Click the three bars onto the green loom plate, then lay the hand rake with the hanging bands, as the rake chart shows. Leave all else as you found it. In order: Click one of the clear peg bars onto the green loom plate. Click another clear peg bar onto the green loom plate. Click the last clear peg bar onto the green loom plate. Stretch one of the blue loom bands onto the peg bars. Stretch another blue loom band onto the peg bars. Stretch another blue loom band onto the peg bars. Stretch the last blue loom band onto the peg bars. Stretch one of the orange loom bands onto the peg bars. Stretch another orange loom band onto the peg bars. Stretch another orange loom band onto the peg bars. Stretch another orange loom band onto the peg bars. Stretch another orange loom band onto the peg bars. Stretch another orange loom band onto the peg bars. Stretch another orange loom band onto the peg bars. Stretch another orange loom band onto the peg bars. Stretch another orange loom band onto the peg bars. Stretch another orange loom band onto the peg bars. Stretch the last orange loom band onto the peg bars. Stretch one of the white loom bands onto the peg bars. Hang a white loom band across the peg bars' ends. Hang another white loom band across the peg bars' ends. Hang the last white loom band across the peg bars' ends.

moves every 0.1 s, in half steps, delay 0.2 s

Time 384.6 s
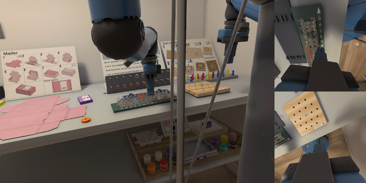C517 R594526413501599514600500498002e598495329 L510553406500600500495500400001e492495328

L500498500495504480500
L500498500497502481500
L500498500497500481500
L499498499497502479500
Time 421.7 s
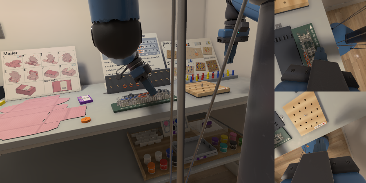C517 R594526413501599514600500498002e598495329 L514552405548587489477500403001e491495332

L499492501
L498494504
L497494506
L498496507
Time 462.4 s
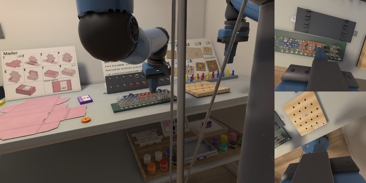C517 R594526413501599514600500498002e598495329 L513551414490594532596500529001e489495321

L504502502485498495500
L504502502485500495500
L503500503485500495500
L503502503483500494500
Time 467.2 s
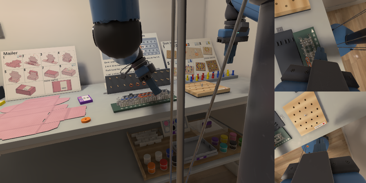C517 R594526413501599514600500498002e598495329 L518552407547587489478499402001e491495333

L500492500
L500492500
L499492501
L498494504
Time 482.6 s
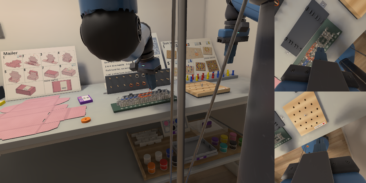C517 R594526413501599514600500498002e598495329 L513547412515596525573506431001e490495319

L492500497510464499500
L492498497510464499500
L492498500511464498500
L493498501514464498500
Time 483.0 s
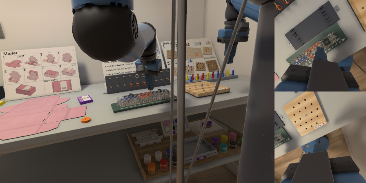C517 R594526413501599514600500498002e598495329 L512547412507594534589510455001e488494314

L492498500514464498500
L493498498513466496500
L492498497514466495500
L492500497516468494500
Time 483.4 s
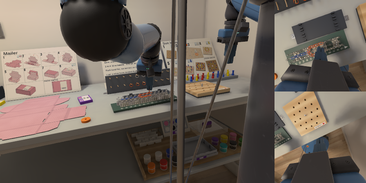C517 R594526413501599514600500498002e598495329 L510547412497590544598512482001e486494310

L492500497516468494500
L492498497517468492500
L492498497517468492500
L494498497517470492500
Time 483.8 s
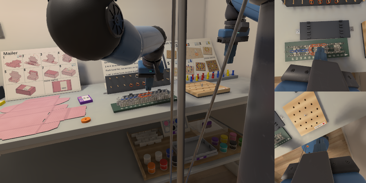C517 R594526413501599514600500498002e598495329 L508547411489584552599508509001e483493307

L496498498512482495500
hold
hold
hold
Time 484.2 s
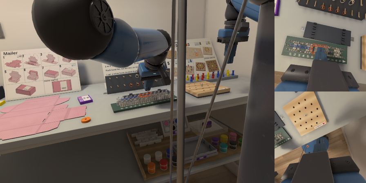C517 R594526413501599514600500498002e598495329 L507546411482579559596500529001e480492306

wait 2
L500506500
L501512499
L501516499501500501500
L503516497
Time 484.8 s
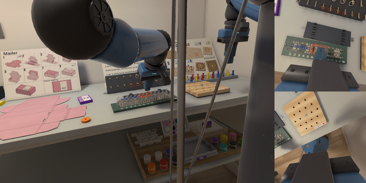C517 R594526413501599514600500498002e598495329 L507546411482578559596500529001e480492306

L506512500
L507510502
L511512503499500499500
L515512505496500498500
L520512506
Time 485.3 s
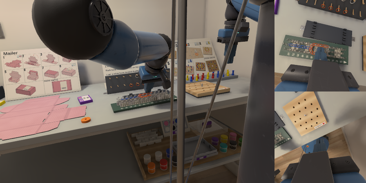C517 R594526413501599514600500498002e598495329 L507549411482578560596500529001e480492306

L507500502494498500500
L510500502493500498500
L508500500493500498500
L507502502489500497500
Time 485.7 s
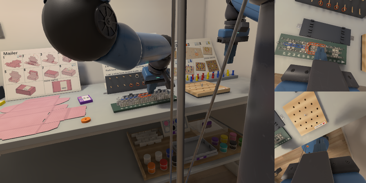C517 R594526412501599514600500498002e598495329 L510550412482579559596500529001e481493310

L504500504485500495500
L503502503485498495500
L501502501485500495500
L501502501485500495500
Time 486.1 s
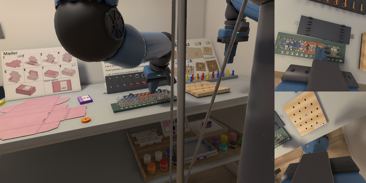C517 R594526413501599514600500498002e598495329 L512551413485584551596500529001e484494313

L501502501485500495500
L503502503485500495500
L503502503485500495500
L504502502485500495500
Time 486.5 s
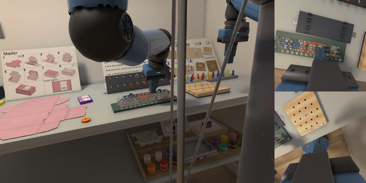C517 R594526413501599514600500498002e598495330 L513551413488590541596500529001e487495317

L503502503485500495500
L504502504483500494500
L504502504483500494500
L503502503485500495500
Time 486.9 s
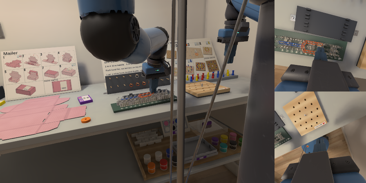C517 R594526412501599514600500498002e598495329 L513552414491595530596500529001e489495322

L503502503485500495500
L504502504485500495500
L504502502483500496500
L504502502485500495500
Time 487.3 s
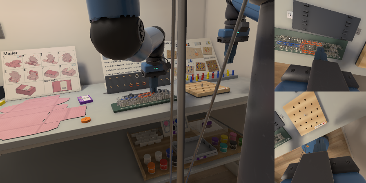C517 R594526413501599514600500498002e598495329 L514552414495598518596500529001e492495328

L504500502485500495500
L504502502485500495500
L504502502487500495500
L504502496
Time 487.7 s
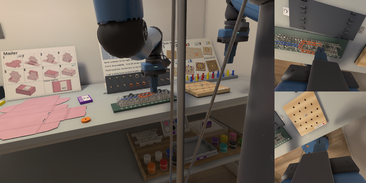C517 R594526413501599514600500498002e598495329 L515552415498600506596500529001e493495334

L505502493
L505500490500504500500
L505500490499510499500
L505500493499520499500
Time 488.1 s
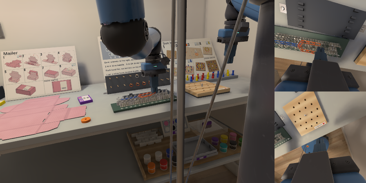C517 R594526413501599514600500498002e598495329 L515553414500600500596500529001e494495337

L506500495500534500500
L507500496500550500500
L509500498500562500500
L509500498500570500500
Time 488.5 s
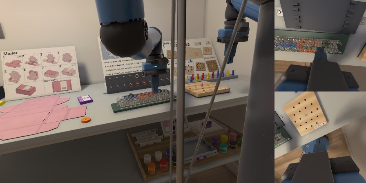C517 R594526413501599514600500498002e598495329 L516553413500600500599500513001e494495336

L509500498500572500500
L510500496500572500500
L509500495500572500500
L507500493499574499500
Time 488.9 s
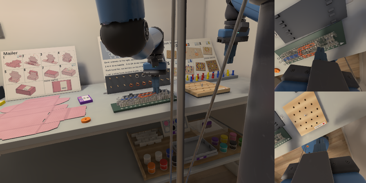C517 R594526413501599514600500498002e598495329 L518553412500600500593500463001e494495336

L506500492499574499500
L505500490500572500500
L505500490500574500500
L503500489500576500500
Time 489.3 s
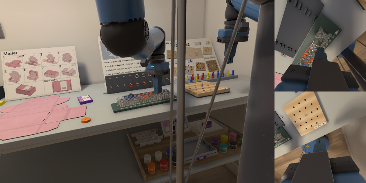C517 R594526413501599514600500498002e598495329 L519553412500600500565500424001e494495336

L503500489500570500500
L502500490499562499500
L500500492499552496500
L500500494499532490500
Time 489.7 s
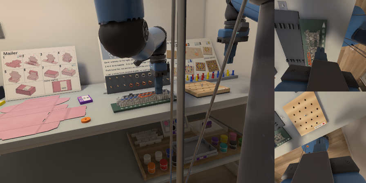C517 R594526413501599514600500498002e598495329 L520553410500600500514500401001e494495334

L500498497498512483500
L499498499495502480500
L500498500495500480500
L500498500495502480500
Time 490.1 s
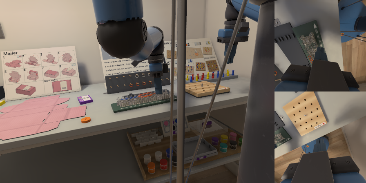C517 R594526413501599514600500498002e598495329 L520553408507600499481500402001e493495332

L500500500495502480500
L500500500497502479500
L499498499497502479500
L499500499497502481500
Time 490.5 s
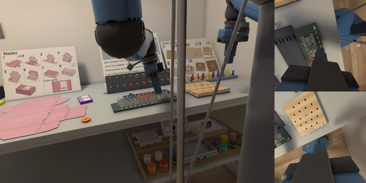C517 R594526413501599514600500498002e598495329 L520552409522597495480499402001e492495333

L500500500497502481500
L499500501495500480500
L497500500495500480500
L499498496498502486500
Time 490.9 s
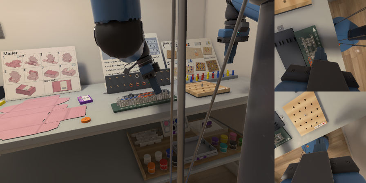C517 R594526413501599514600500498002e598495329 L519552408535593492478500402001e492495334

L499500493499502493500
L498500491
L498500491499500499500
L500500494
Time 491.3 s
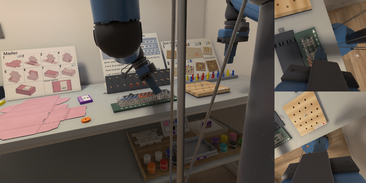C517 R594526413501599514600500498002e598495329 L519552408546588489477500403001e491495334

hold
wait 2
L500500497500500500507
hold
hold
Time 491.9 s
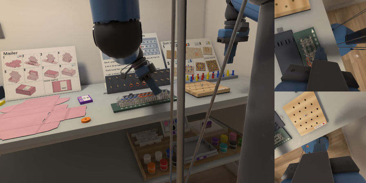C517 R594526413501599514600500498002e598495329 L519552407547588489477500403001e491495334

hold
hold
hold
L500498503
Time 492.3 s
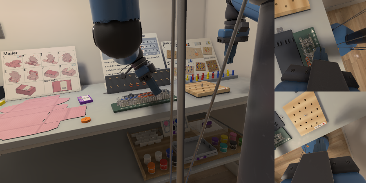C517 R594526413501599514600500498002e598495329 L519552407547588489477500403005e491495333

L501498507
L504498510
L504498510
L501498507
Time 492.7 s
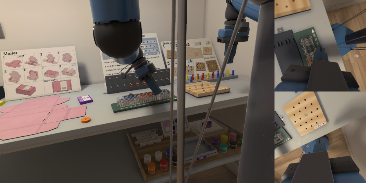C517 R594526413501599514600500498002e598495329 L519552407547588489477500403005e491495334

L503496503
L503494500503506503500
L503496497507518510500
L502500496508530517500
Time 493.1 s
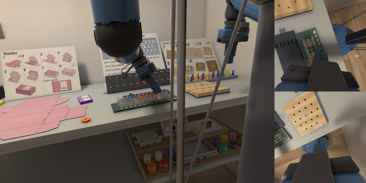C517 R594526413501599514600500498002e598495329 L519551409547588489477500403005e491495336

L502500496508540523500
L502498496508538520500
L500494497507524513500
L497494500503500503500
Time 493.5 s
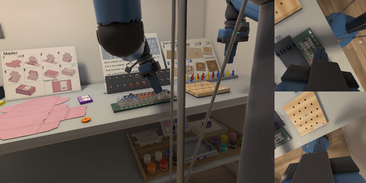C517 R594526413501599514600500498002e598495329 L520551408531594485454501411005e492495337

L494496503503474492500
L493498504505452482500
L490498504504442475500
L488498505501440469500
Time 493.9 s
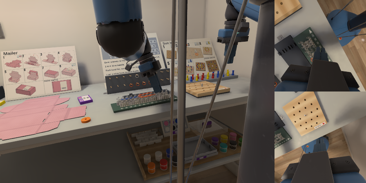C517 R594526413501599514600500498002e598495329 L519550408533594490460504408005e492495336

L488498508499440466500
L488496508494444464500
L488496505491452467500
L490502504493464474500
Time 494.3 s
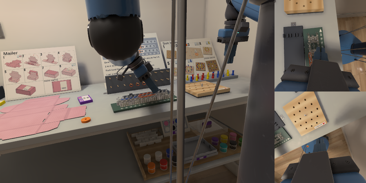C517 R594526413501599514600500498002e598495329 L516550410554583510507507401005e491495325

L496508501496482487500
L499512499499494496500
L500512500
L500510500
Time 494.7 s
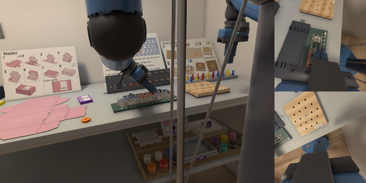C517 R594526413501599514600500498002e598495329 L515551410564575519529500404005e492495321

hold
L500498500
L500490500
L500484500
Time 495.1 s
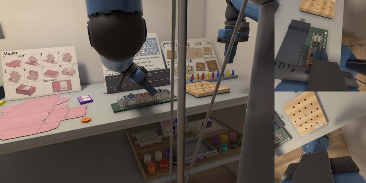C517 R594526413501599514600500498002e598495329 L515552410564574520530500404005e492495321

L500480500
L500484500
hold
hold
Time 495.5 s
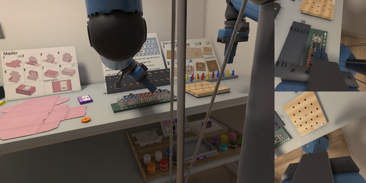C517 R594526413501599514600500498002e598495329 L515549410564575520530500404005e492495321

hold
L497480506496494501506
L494464511489484500500
L488470522476466500500
L482486533466450501500
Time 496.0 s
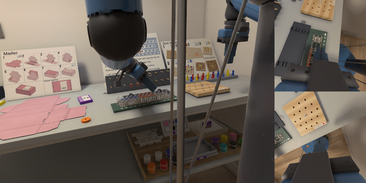C517 R594526413501599514600500498002e598495329 L515548410563575519530499405005e492495321

L479492539465442500500
L476496539465440500500
L474498537467438500500
L474498537469436499500
